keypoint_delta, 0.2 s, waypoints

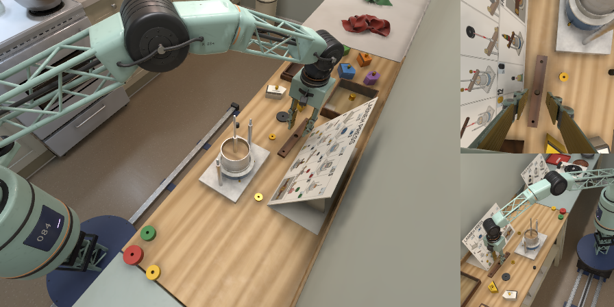R 255 754 631, 0 100 0, -78 0 62, 51. Base. Camera 1626, -3 83 56, 100 3 0

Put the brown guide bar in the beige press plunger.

R500533501500499498500500498 B500501500
